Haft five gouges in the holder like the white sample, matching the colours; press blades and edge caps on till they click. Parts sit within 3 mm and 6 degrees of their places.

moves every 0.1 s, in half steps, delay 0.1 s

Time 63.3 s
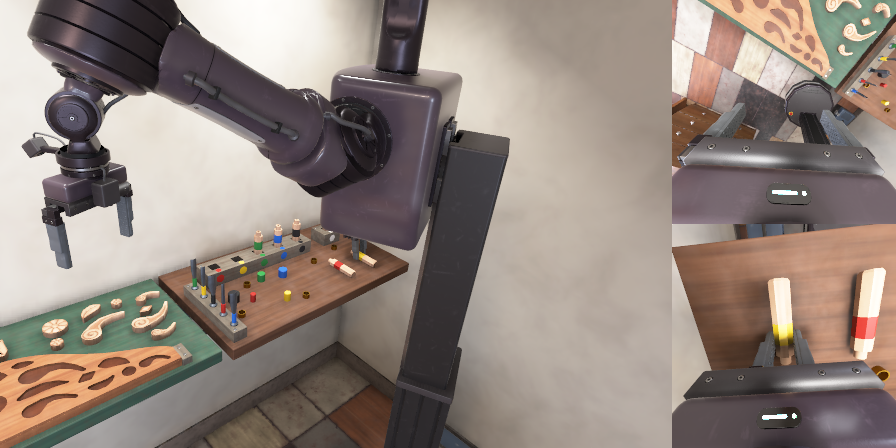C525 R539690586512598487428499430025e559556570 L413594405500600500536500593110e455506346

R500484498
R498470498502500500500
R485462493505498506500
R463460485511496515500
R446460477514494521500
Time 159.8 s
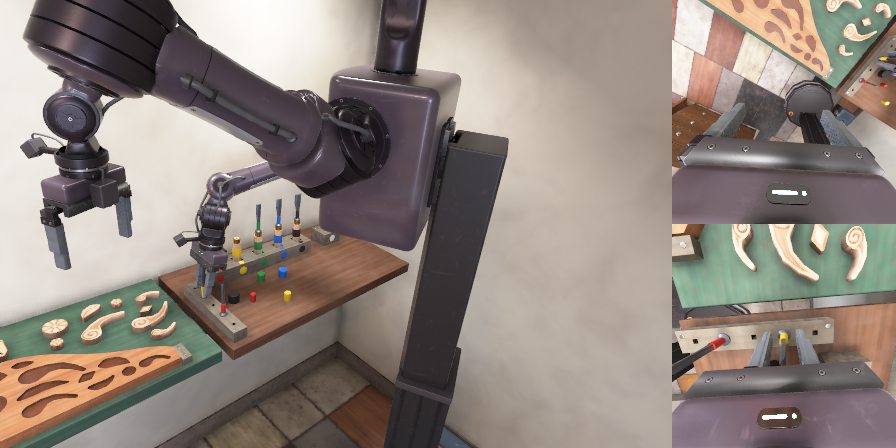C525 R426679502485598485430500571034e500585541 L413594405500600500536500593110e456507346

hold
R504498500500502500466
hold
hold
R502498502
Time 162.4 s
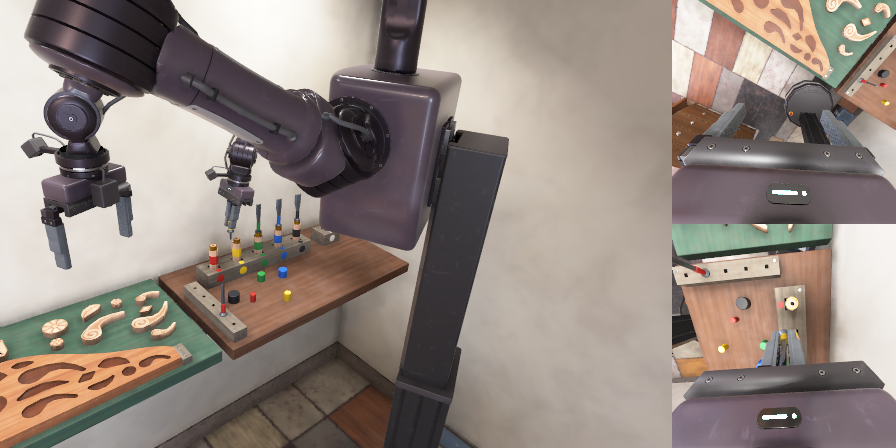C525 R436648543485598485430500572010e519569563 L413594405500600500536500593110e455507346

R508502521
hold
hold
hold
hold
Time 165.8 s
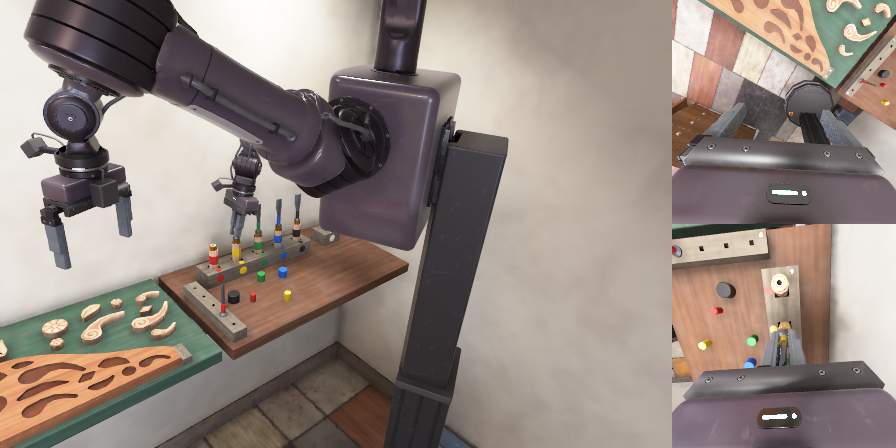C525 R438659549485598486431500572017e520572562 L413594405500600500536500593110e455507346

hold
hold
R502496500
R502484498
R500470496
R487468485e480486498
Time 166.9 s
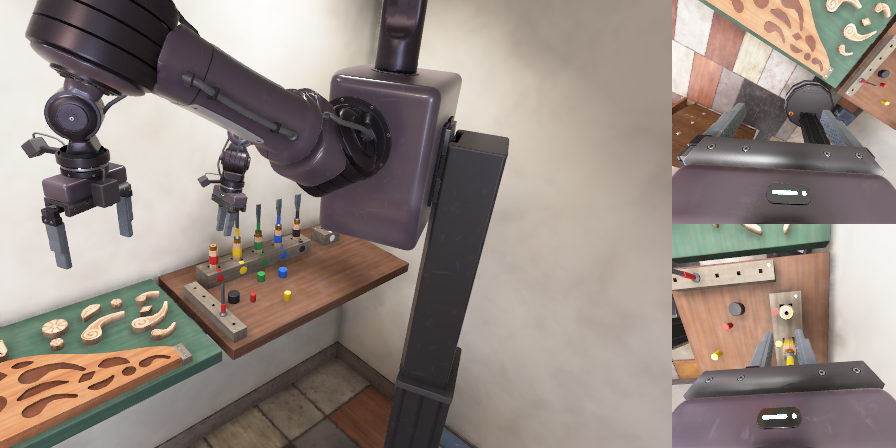C525 R430653538486598486430500572030e512571559 L413594405500600500536500593110e455506346

R529528414
R545534419
R554538426
R558540431
R560540431
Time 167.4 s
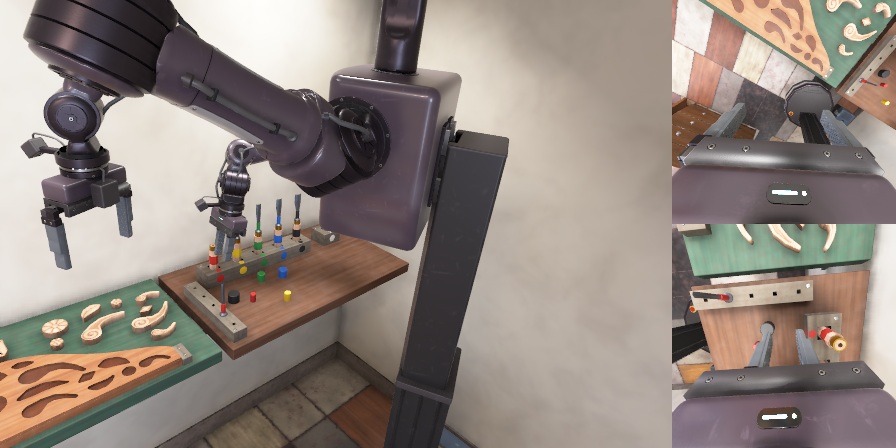C525 R437661515485598486430500571033e513578555 L413594405500600500536500593110e456507346

R558538431
R546532428
R526526426
R494516425e463520465
R470510431
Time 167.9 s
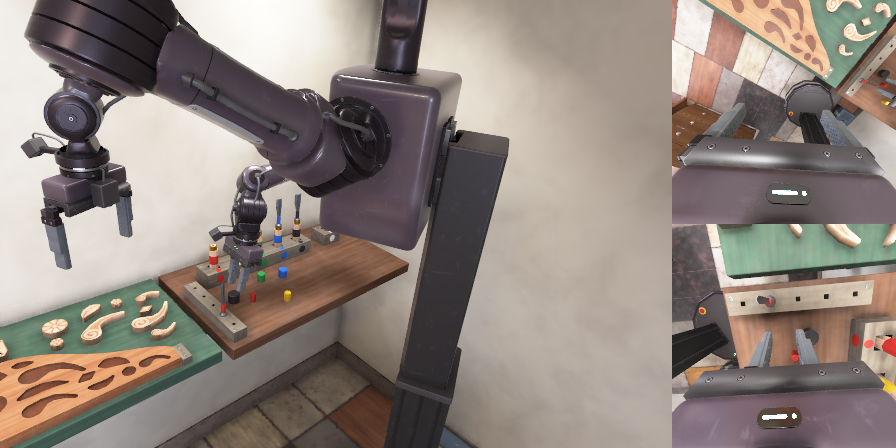C525 R450671495485598486430500571033e516586551 L413594405500600500536500593110e455506346

R462502449
R473498468
R487496487
hold
hold
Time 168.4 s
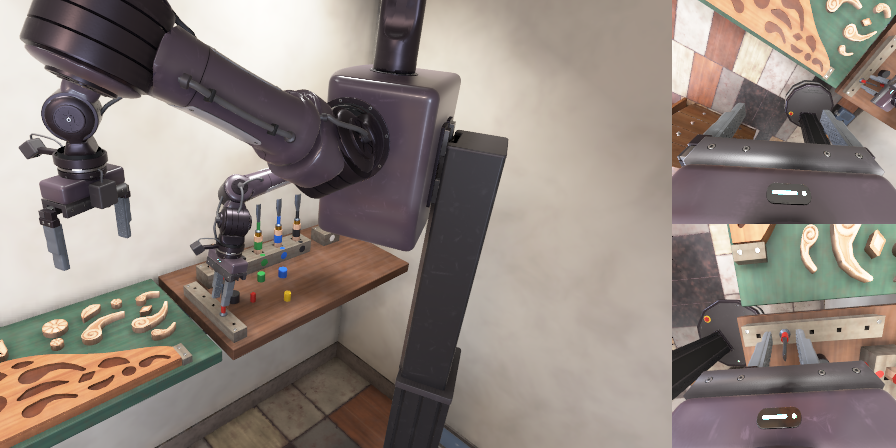C525 R442672482486598486430500571033e506589543 L412594404500600500536500593110e455507346

hold
hold
hold
hold
hold
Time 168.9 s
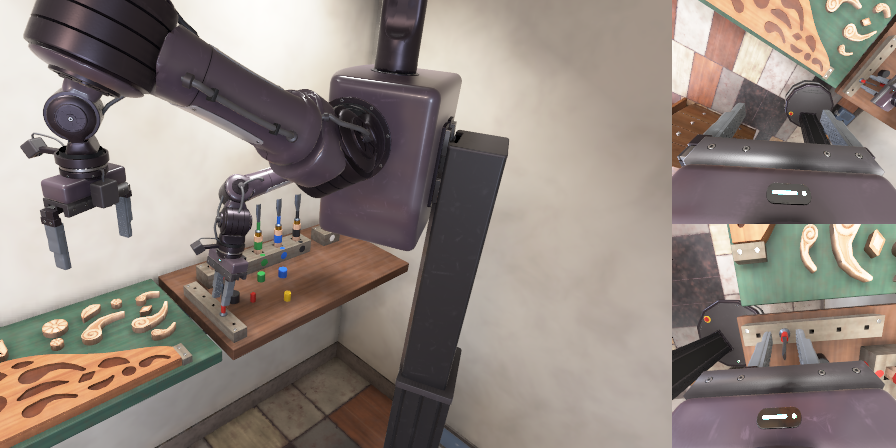C525 R442672483486598486430500571033e506589543 L413594405500600500536500593110e455507346

hold
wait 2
R504500502
R504500504
hold
hold
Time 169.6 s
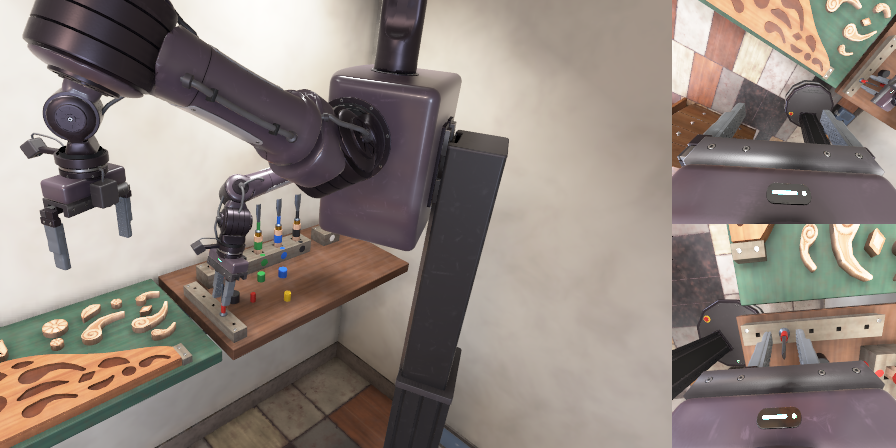C525 R442672483486598486430500571033e507589543 L413594405500600500536500593110e455507346

hold
R504506502
R506516502
R506524502
R504526502498502502500
R504524502
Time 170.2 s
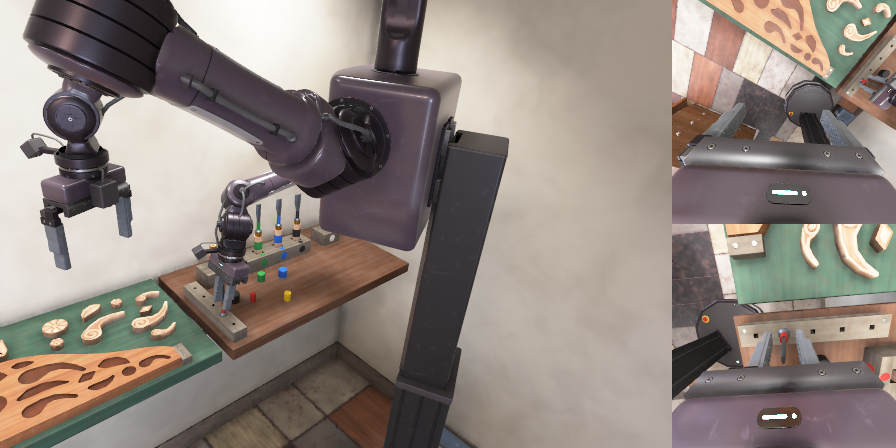C525 R443676483485598486430500572033e507590543 L413594405500600500536500593110e455507346

R504520502500500500500
R502510500
hold
hold
R502498500500500500466
hold
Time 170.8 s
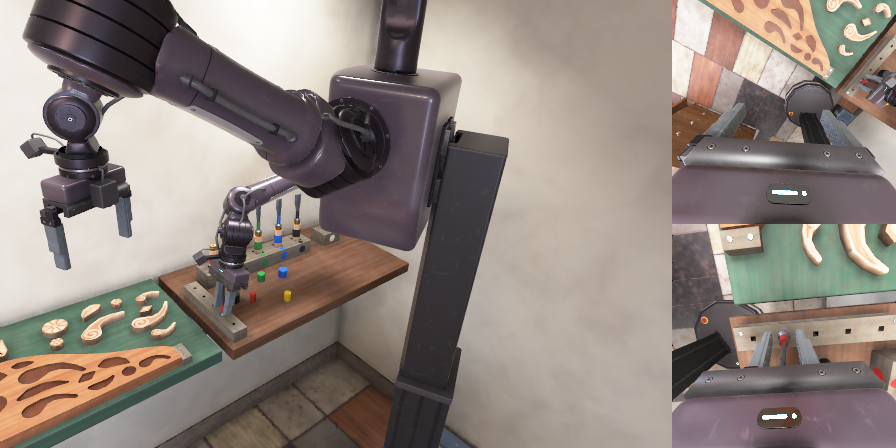C525 R443680484485598485430500572033e508591542 L413594405500600500536500593110e455507346

hold
hold
hold
hold
R504496502
R504484502
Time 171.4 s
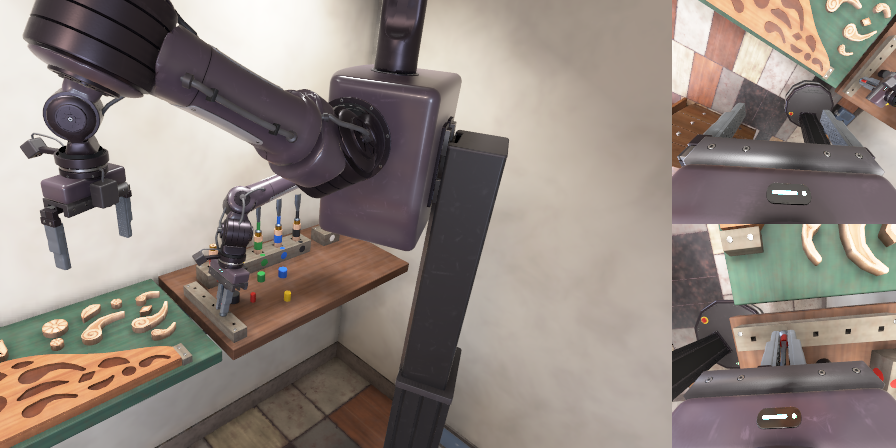C525 R443680483486598485430501572010e508591542 L413594405500600500536500593110e455507346

R502468502
R502454500
R502446500
R499438508
R496432522
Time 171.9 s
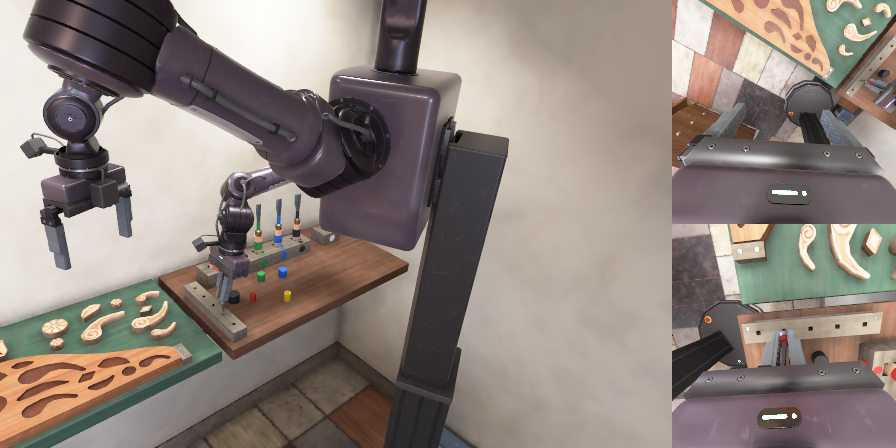C525 R443669484485598485430500572010e508589544 L413594405500600500536500593110e455507346

R486434543
R479444562e496460530
R475454578500500500500e495446538
R473462584e499450534
R473470586e504464524
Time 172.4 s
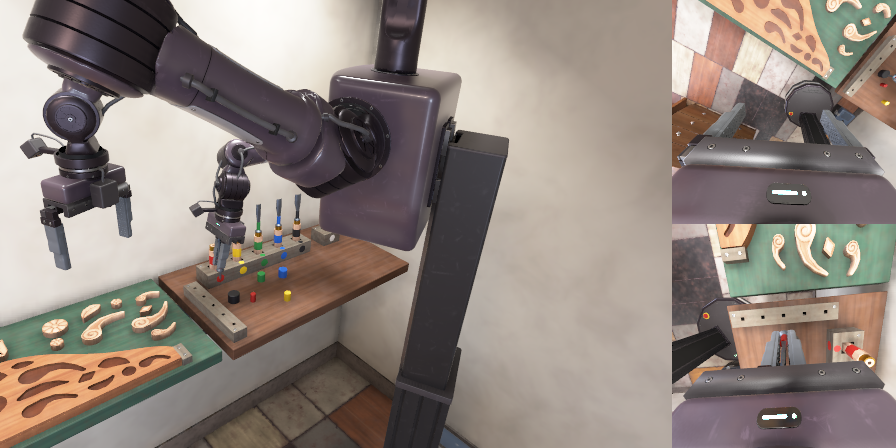C525 R437654499485598485430500572010e507579551 L413594405500600500536500593110e455507346

R473474588
R471478588
R473484588
R473490586
R473496582
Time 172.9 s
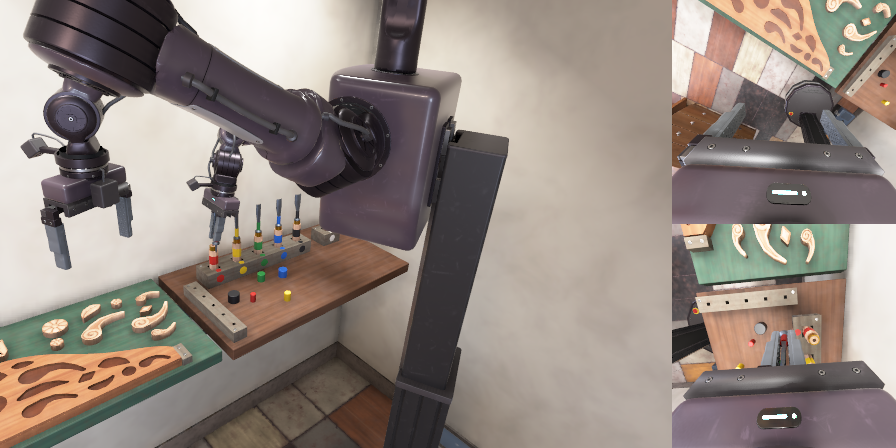C525 R429648523485598485430501572010e508571557 L413594405500600500536500593110e455507346

R481500563
R491504539
R497502518
hold
hold
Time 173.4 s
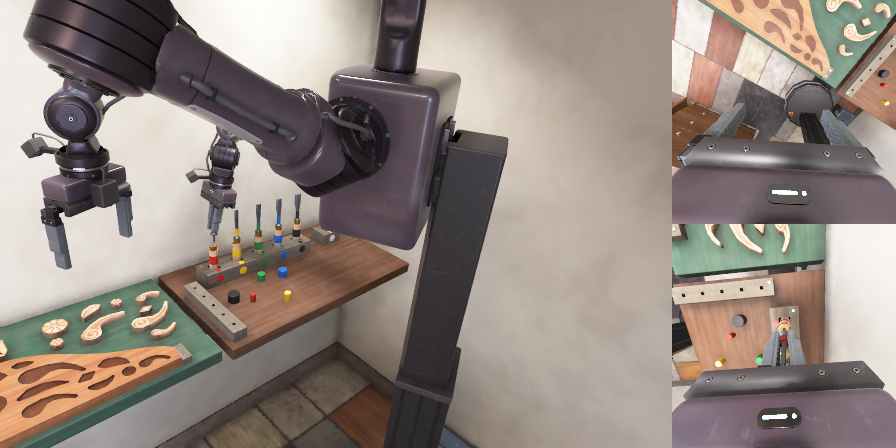C525 R424649536485598485430500572010e507569557 L413594405500600500536500593110e456507346

hold
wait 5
R502498498
R502498496
hold
hold
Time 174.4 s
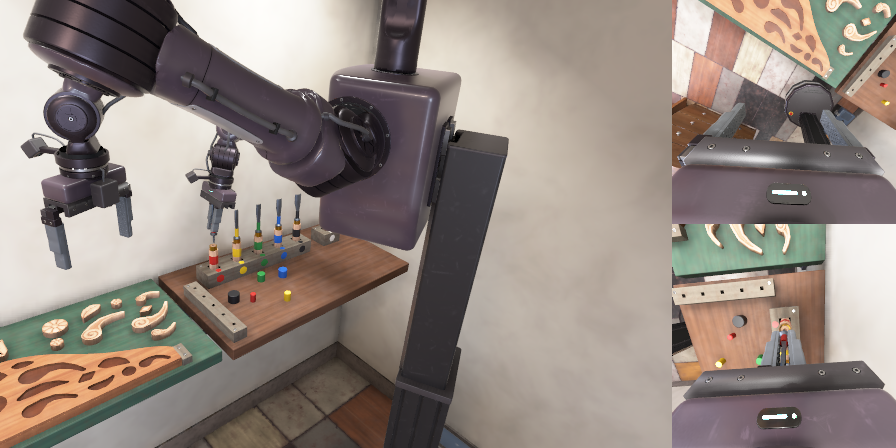C525 R424649535485598485430500572010e507569557 L413594405500600500536500593110e456507346

hold
R502500498
R500506498
R500514498
R500518498
R502524500
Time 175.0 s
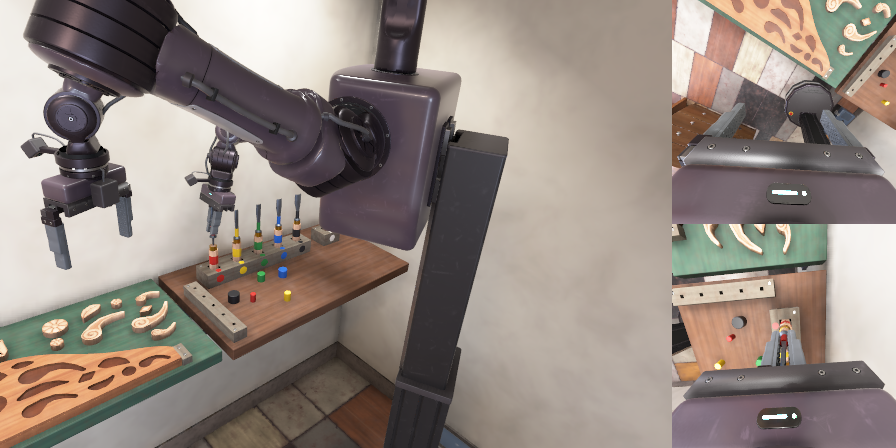C525 R424651534485598485430500572010e506569556 L413594405500600500536500593110e456507346

R504528500
R504530500
R502530500
R502526500
R504528498
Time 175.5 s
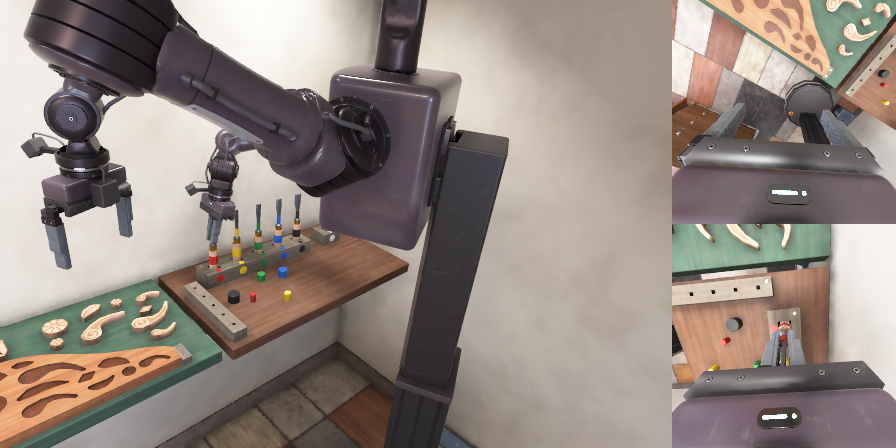C525 R424658535485598485430500572010e505572554 L413594405500600500536500593110e455506346

R504530498
hold
hold
hold
R506512499
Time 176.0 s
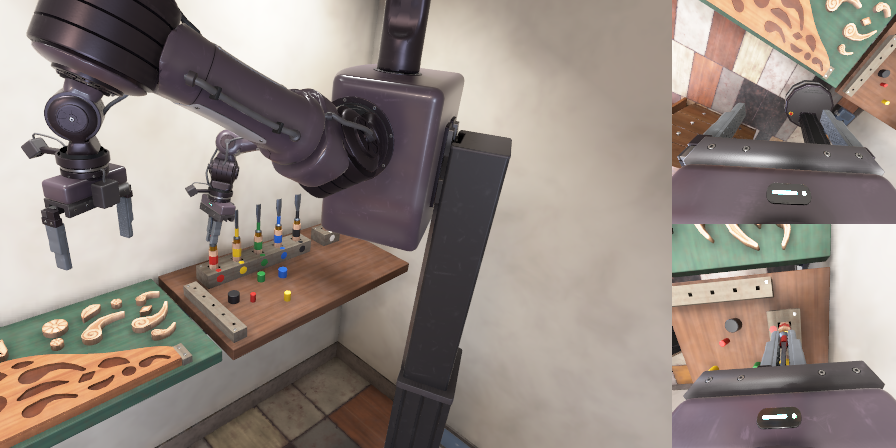C525 R424659535485598485430500572010e505572554 L413594405500600500536500593110e455506347

R506502499500500498520
R506498499
hold
R506498499
hold
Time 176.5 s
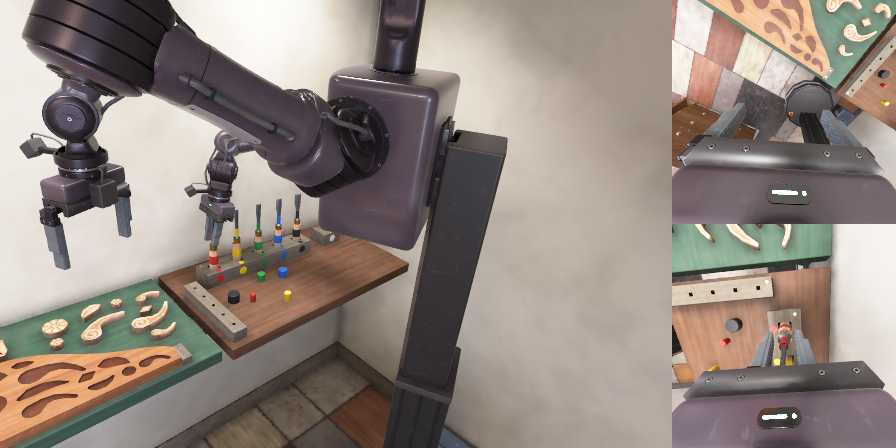C525 R424659534486598485430501572030e505572554 L412594405500600500536500593110e455507346

hold
R502496500
R504484502
R507472507
R522466520
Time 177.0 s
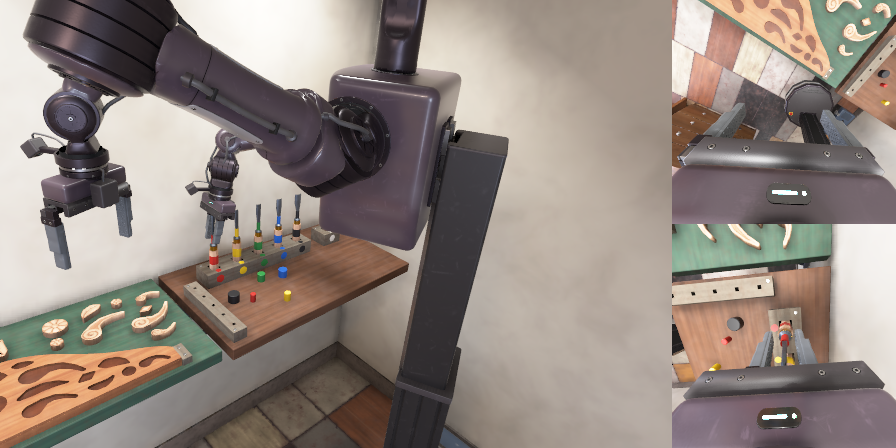C525 R424657535486598485430501572030e506572555 L413594405500600500536500593110e455507346

R536462531500502502500
R538448529500508502500
R534434521500512500512e528466528
R528422504500516500500e520452528
R529424486500518500500e520444526
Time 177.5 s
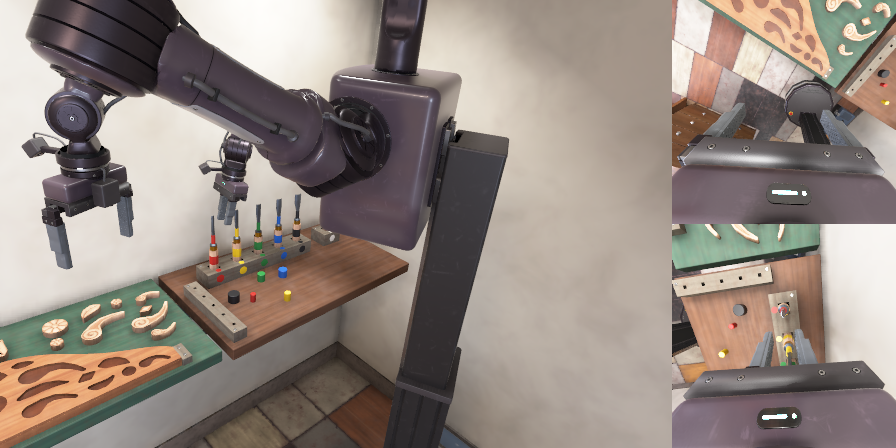C525 R432642541484598487436500576030e515566562 L413594405500600500536500593110e456507346

R546450476500520500500e532460523
R564486475498520500500e550484520
R576528482498520500500
R577560492498522500500
R564582501498522500500
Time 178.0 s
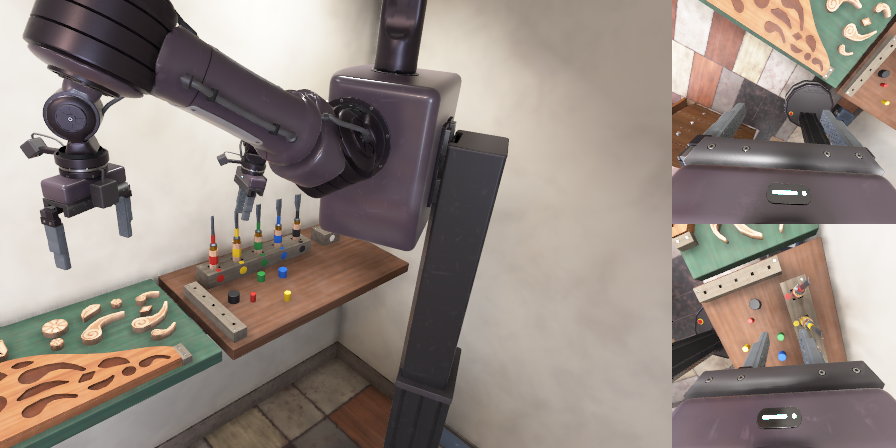C525 R447638536481598490451500587042e527558569 L413594405500600500536500593110e455507346

R550592506500522502500
R535598509500520502500
R527600508500518500500
R519600508500516500500
R515596507500514502500
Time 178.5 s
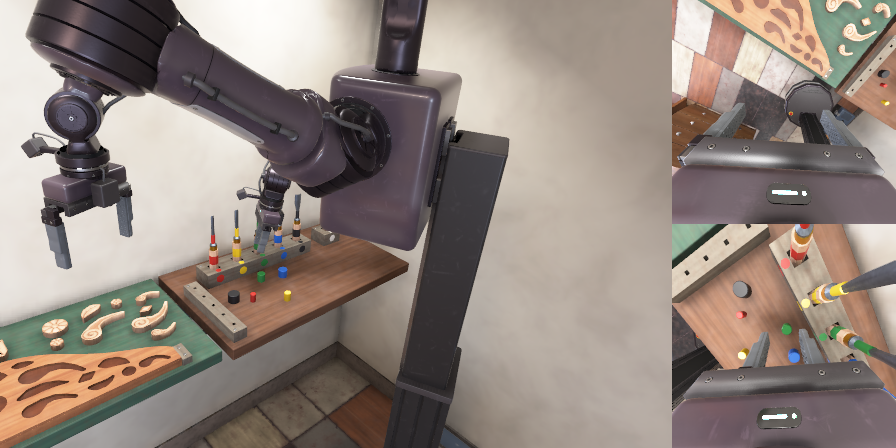C525 R458665538479598493469500595042e537565568 L413594405500600500536500593110e455507346

R510574505500510502500
R506548502
R502522500500502500500
hold
hold
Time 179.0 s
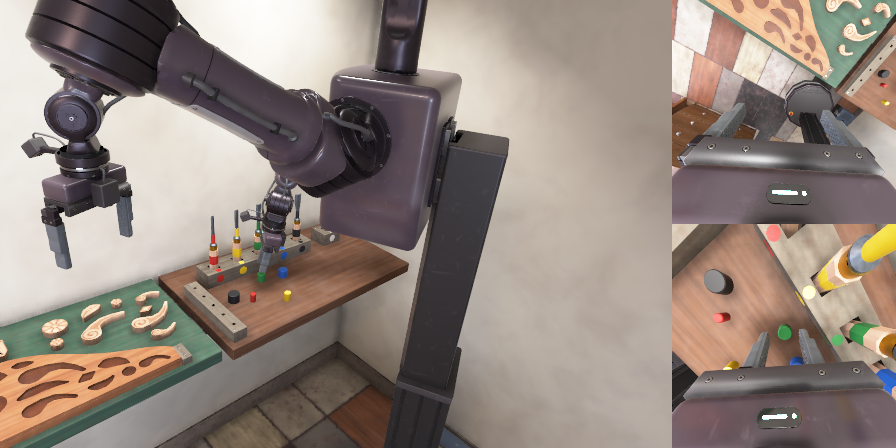C525 R460680539479598494476501597042e536572565 L413594405500600500536500593110e455507346

hold
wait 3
R500510500
R500524502
R502534500
R502536500
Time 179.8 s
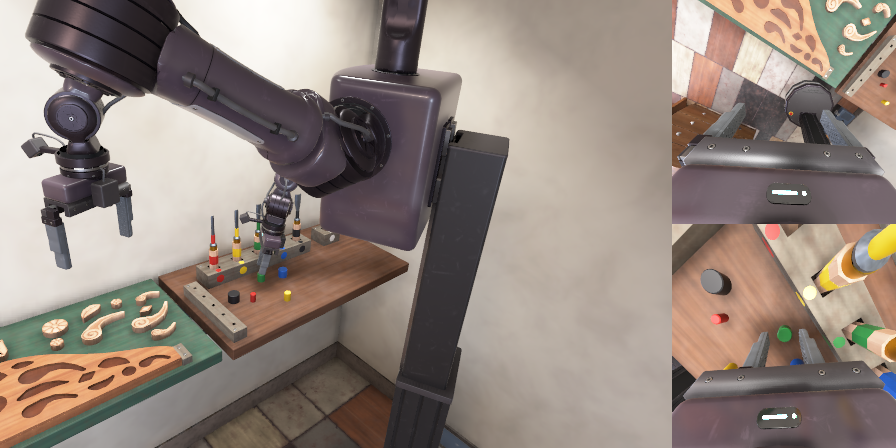C525 R460682540479597494475501597042e535574565 L413594405500600500536500593110e455507346

R502532500
R504526500
hold
R502502498
hold
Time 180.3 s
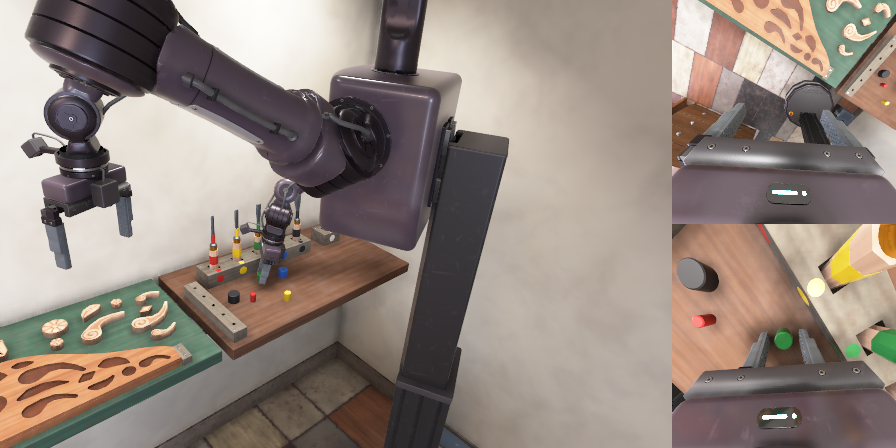C525 R460690540479598494475501597042e533577563 L413594405500600500536500593110e455507346

R502500500502500502469
hold
R502498498500500500500
hold
hold
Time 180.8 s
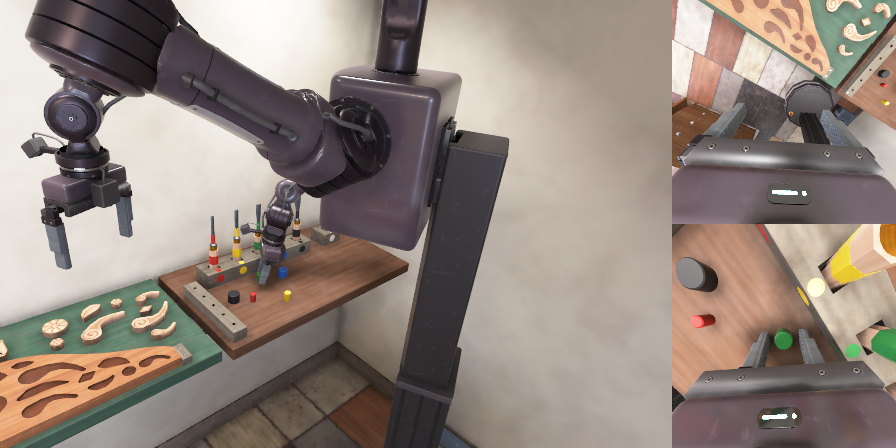C525 R460690540478597495475500597042e534577563 L413594405500600500536500593110e455507346

hold
hold
hold
R502496500
R502484500
R502468500
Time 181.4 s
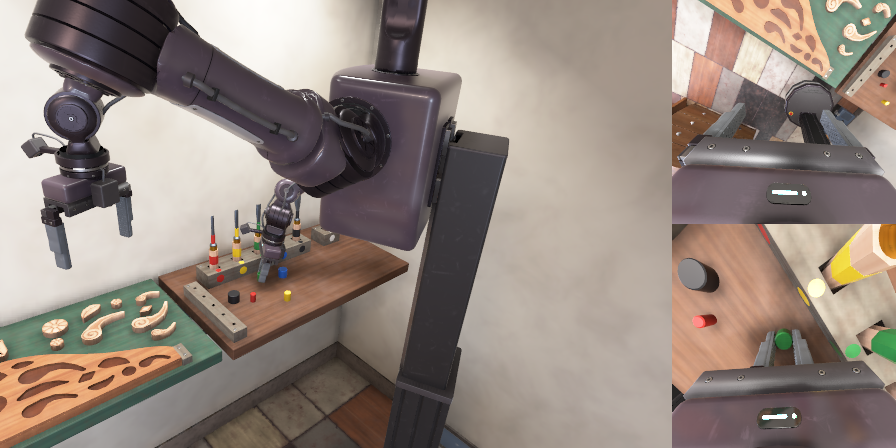C525 R460689540478597494475500597023e533577563 L413594405500600500536500593110e455507346

R504442494498504502500
R511420491496510502500
R515406493494516503500
R514402497492520505500e536450521
R511400509490522505500
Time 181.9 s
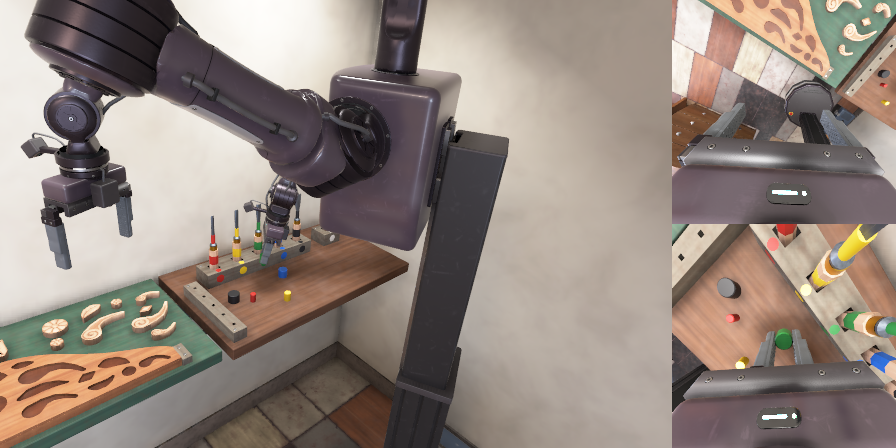C525 R462670538475597493484503599023e541570567 L413594405500600500536500593110e455507346

R504400524490524505500
R497404536490524505500
R490408545490524505500
R485414555490524505500
R483422561490524505500
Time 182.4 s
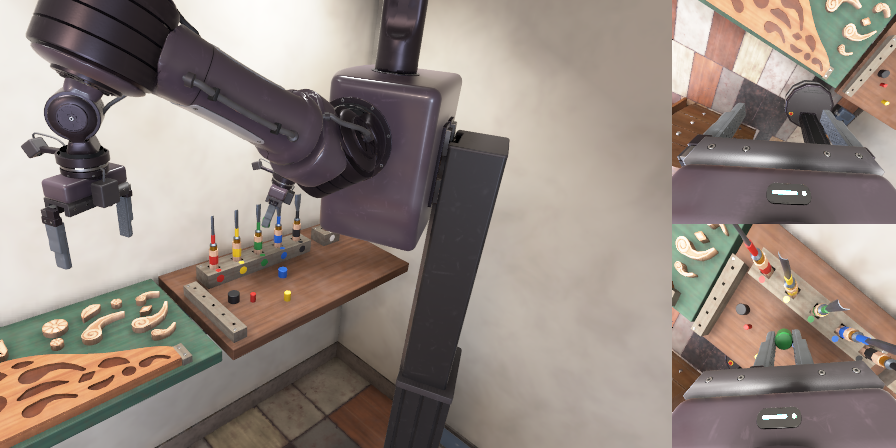C525 R461644548468594490507512599023e551556571 L413594405500600500536500593110e455507346

R479444564492524505500
R475468564492522505500
R476490552494516505500
R481500535498510504500
R493502515
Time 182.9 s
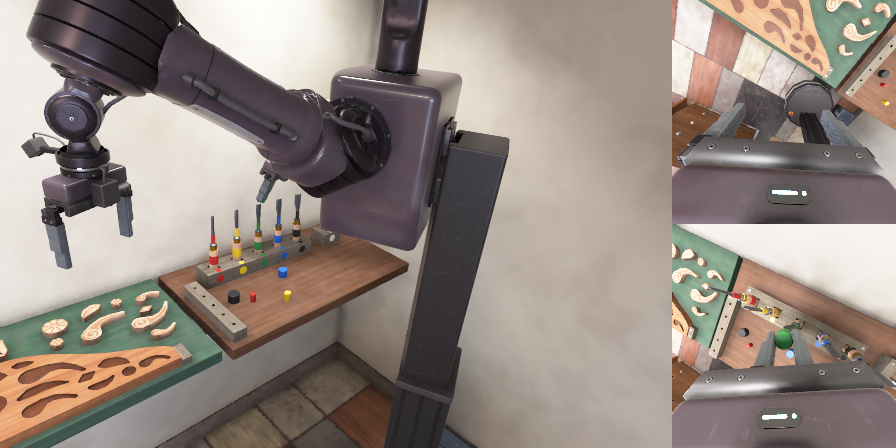C525 R454634564462592490524521595023e554552571 L413594405500600500536500593110e455507346

R500500504
R502498498500500500500
hold
hold
hold
hold
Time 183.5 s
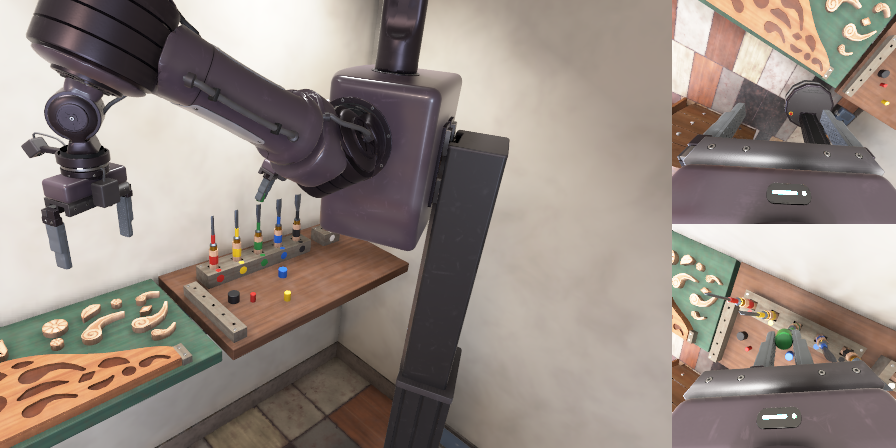C525 R454634565462592490526521594023e553553571 L413594405500600500536500593110e455507346

hold
hold
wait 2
R498508496
R496516496
R497512494
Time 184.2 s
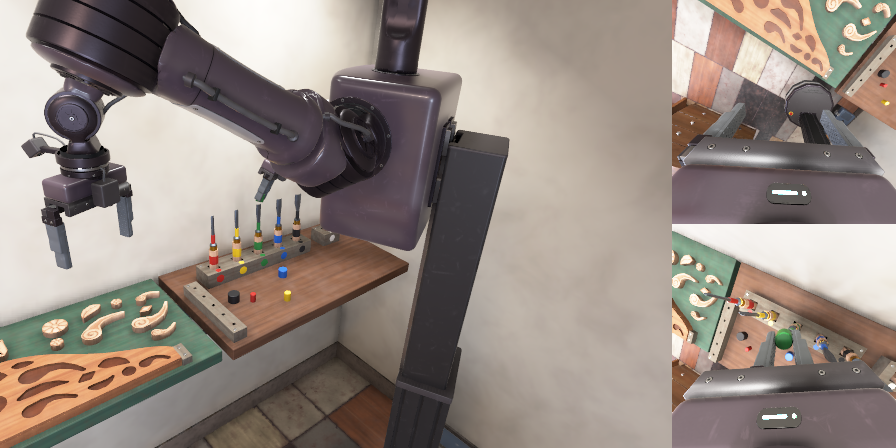C525 R453634565462592490525521594023e552553571 L413594405500600500536500593110e455507346

R497504494
R499504494
R502510496502500498500
R504512498509500491500
R504510498517500483500
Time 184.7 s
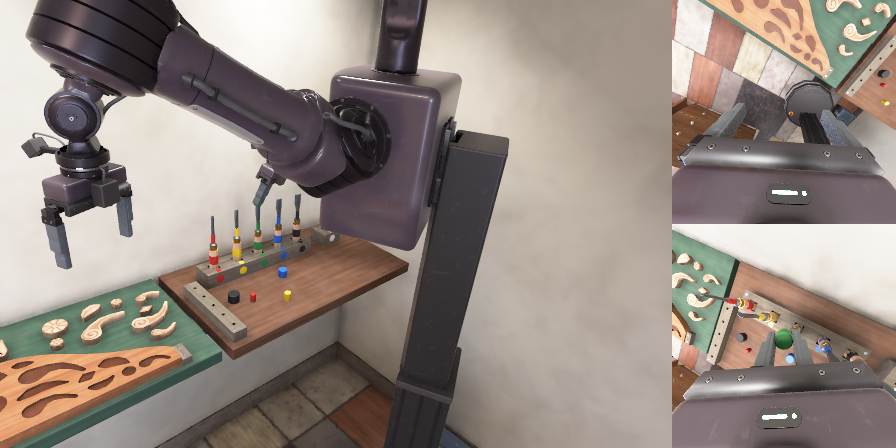C525 R452638564462592491526520595023e551555571 L413594405500600500536500593110e455507346

R502508496522500478500
R502508496522500478500e440514497
R502512498513500487500
R502518498
R504522498
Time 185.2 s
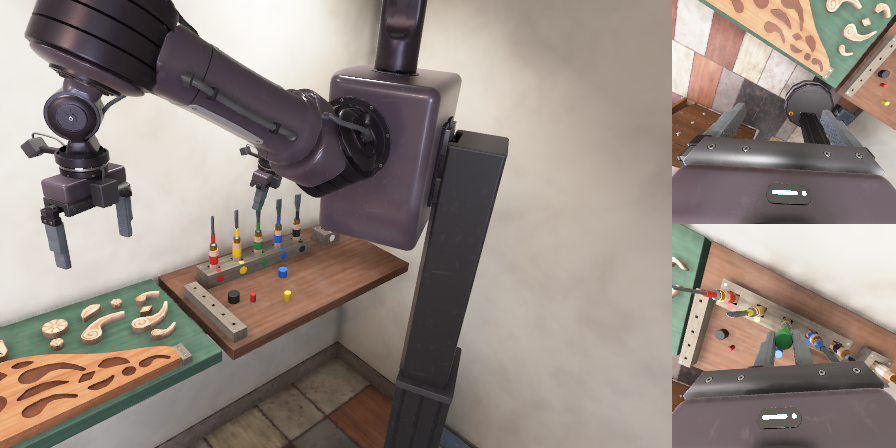C525 R452641564478597506527501596023e540558571 L412594405500600500536500593110e455507346

R506526499500500500500
R506528499500500498500
hold
hold
hold
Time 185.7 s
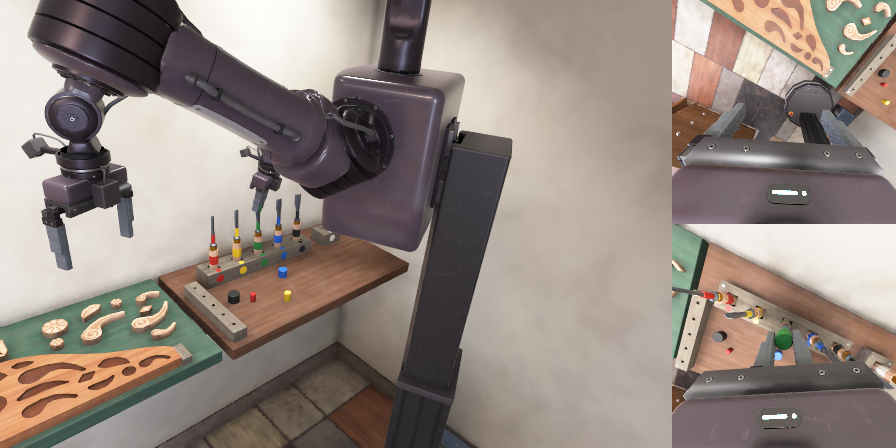C525 R452642563477597507528499596023e539559570 L413594404500600500536500593110e455506347

hold
R508512499
R508502499498500498519
R504500500
hold
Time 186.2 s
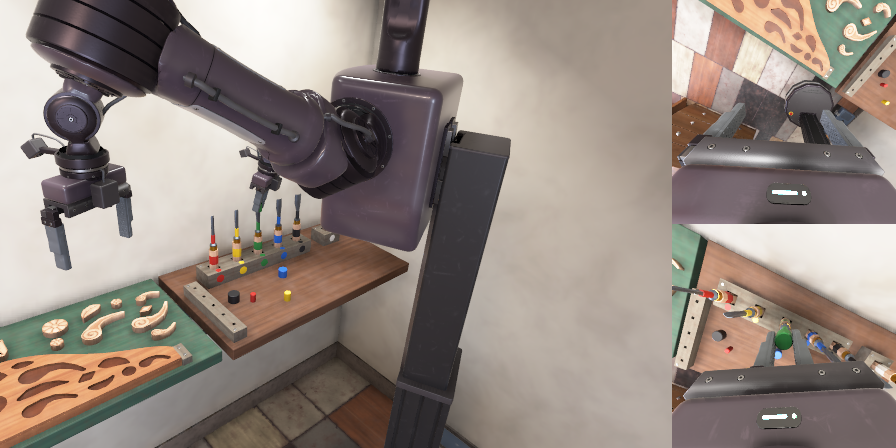C525 R452642563478597507528500596023e539559570 L413594405500600500536500593110e455507347

hold
hold
hold
R502494498
R504484498
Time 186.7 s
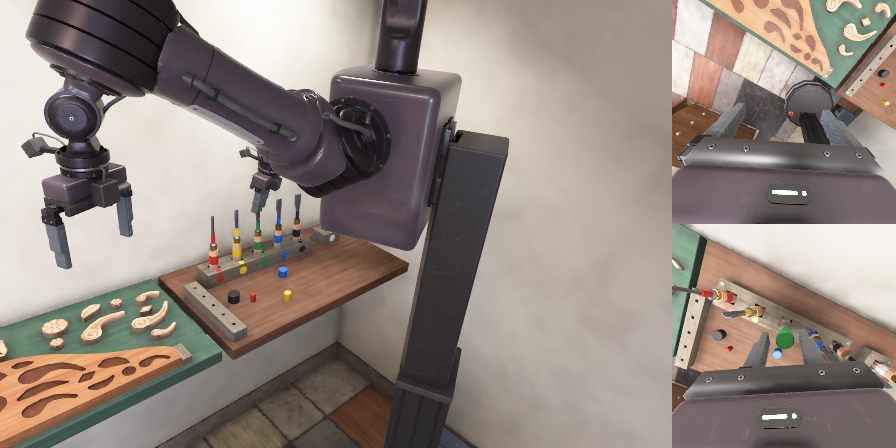C525 R453642564478597506528500596042e540559570 L413594405500600500536500593110e455507346

R510472497
R523468494
R533474489500500500504
R546508480
R552546474
